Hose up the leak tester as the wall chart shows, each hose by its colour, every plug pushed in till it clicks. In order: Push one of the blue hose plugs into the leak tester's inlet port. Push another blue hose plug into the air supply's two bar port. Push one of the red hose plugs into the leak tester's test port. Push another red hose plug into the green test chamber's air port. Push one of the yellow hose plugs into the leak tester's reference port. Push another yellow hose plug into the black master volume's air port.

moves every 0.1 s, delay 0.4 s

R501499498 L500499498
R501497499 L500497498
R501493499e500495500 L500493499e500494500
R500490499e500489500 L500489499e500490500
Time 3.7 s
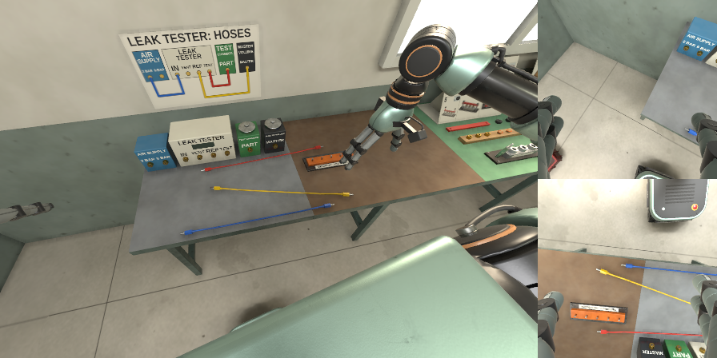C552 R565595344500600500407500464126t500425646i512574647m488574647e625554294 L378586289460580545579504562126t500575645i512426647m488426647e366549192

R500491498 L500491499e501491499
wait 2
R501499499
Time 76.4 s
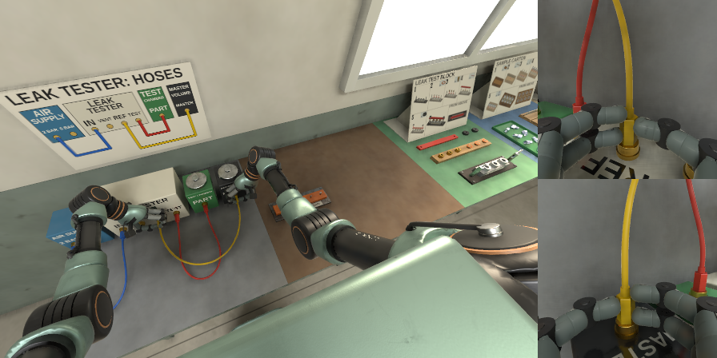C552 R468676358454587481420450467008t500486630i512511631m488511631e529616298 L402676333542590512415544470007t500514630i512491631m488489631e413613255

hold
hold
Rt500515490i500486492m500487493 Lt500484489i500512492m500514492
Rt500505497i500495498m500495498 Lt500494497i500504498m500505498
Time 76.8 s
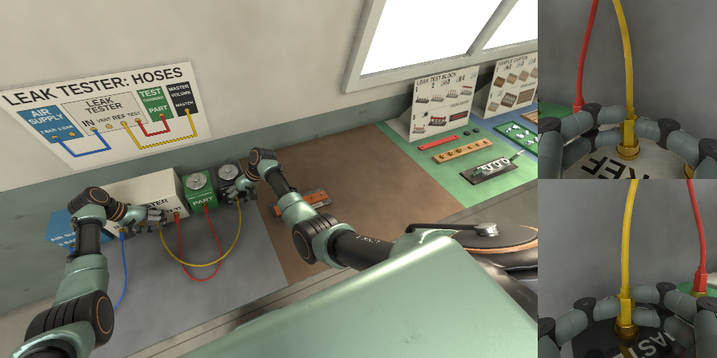C552 R468676357454587481420450467008t500486630i512511631m488511631e529616296 L402676332542590512415544470007t500514630i512491631m488489631e414614254

Rt500499500i500501500m500501500 Lt500501500i500499500m500499500
Rt500498500i500502500m500502500 L501499498t500502500i500498500m500498500
Rt500496500i500504500m500504500 Lt500504500i500496500m500496500
Rt500496500i500505500m500504500 Lt500505500i500495500m500495500
R500499499t500493500i500508499m500508500 Lt500508499i500490500m500491500
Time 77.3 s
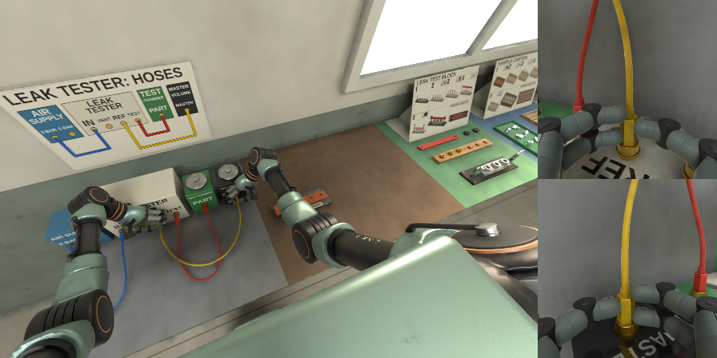C552 R468676358454587481420450467008t500485630i512511632m488511631e529616297 L402676332542590512415544470007t500514631i512492631m488489631e414614254

Rt500496500m500506500 Lt500504499m500494500
Rt500498500m500504500
Lt500499500
Rt500501500 Lt500499500
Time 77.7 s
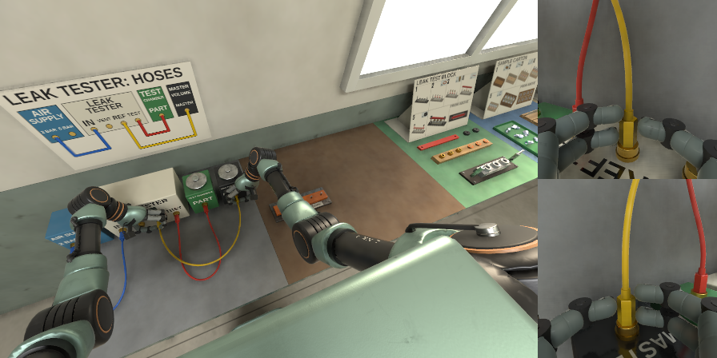C552 R468676357454587481420450467019t500480630i512516632m488516631e529616297 L402676332542590512415544470019t500520630i512486631m488483631e414614254

hold
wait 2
R505491499t500498500i500502500m500502500 L499490497t500502500i500498500m500499500
R510482498 L496481493
R518470495501500500500 L494470486501500501500
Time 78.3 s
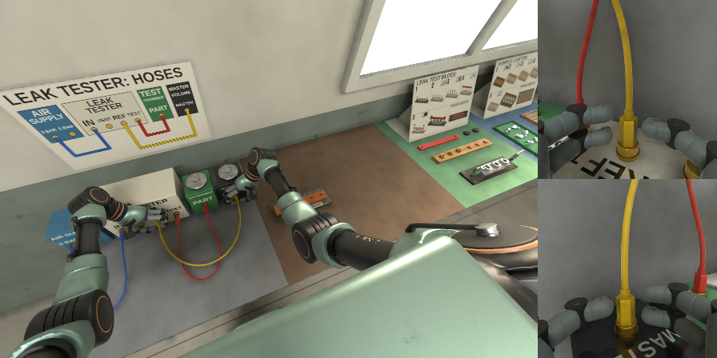C552 R468676357454587481420450467024t500479630i512520631m488520631e529616297 L402676332542590512415544470024t500521630i512480631m488479631e414614254

R525462490503500500500 L493462478503500501500
R531460485505501501500 L494460471505499502500m500499499
R534463481508501501500 L495463466507499503500
R537468477510501500500 L498467462509498505500
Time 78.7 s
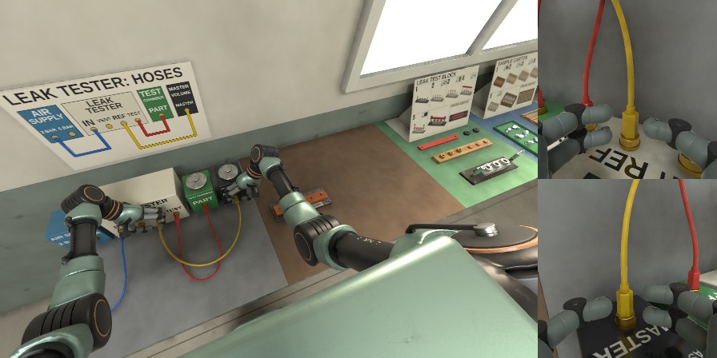C552 R471672357454587481420450467027t500477630i512522631m488522631e530617295 L401671330542590512415544470027t500523630i512478631m488479631e413614252

R539472474511501500500 L500472459511498505500
R540479472513501501500 L502479457512498506500
R538485472514501501500 L503486457513498506500
R529494477513501501500 L505494466512499506500
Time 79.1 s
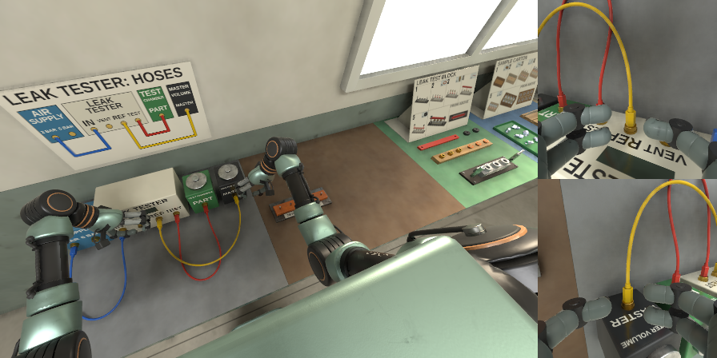C552 R486654350453588493419454463028t500477630i512522631m488522631e541626283 L398654317536591523413541473028t500523630i512478631m488478630e407620232

R517501485510500501500 L505501480510499504500
R507504495506500500500 L502503493
R502502500 L500502499502500500500
hold
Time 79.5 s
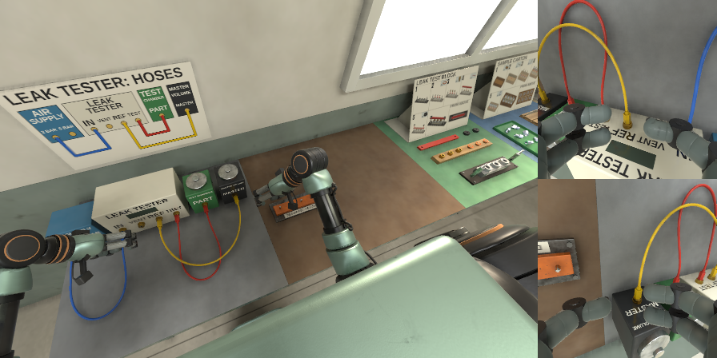C552 R500648340452587511419461456028t500477630i512522631m488522631e557631268 L399648301526588539410537478028t500523630i512478631m488478630e395614202

hold
hold
hold
L502499498
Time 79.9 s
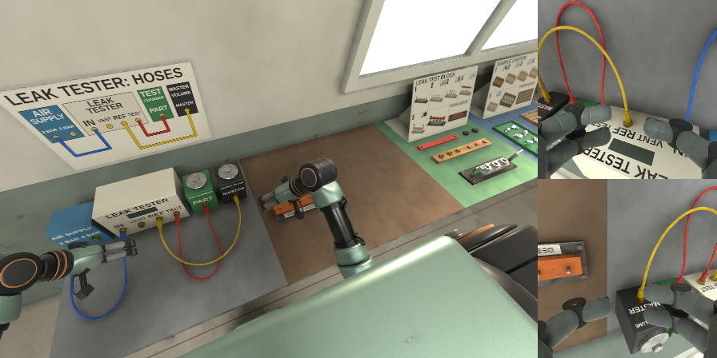C552 R502649339452587515419464454028t500477630i512522631m488522631e560631264 L399649299525586544409537479028t500523630i512478631m488478630e394612196

R501500500 L502499498
R501500500
hold
hold
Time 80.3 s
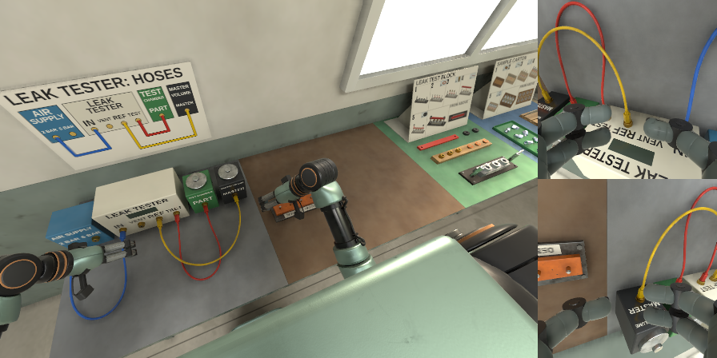C552 R502649339452587515419464454028t500477630i512522631m488522631e560631264 L399649299525586544409537479028t500523630i512478631m488478630e394611195

hold
hold
hold
hold
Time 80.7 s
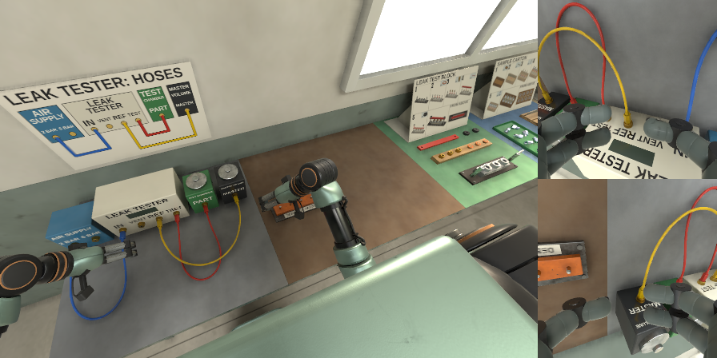C552 R502649339452587515419464454028t500477630i512522631m488522631e560631264 L399649299525586544409537479028t500523630i512478631m488478630e393611195

hold
hold
hold
hold
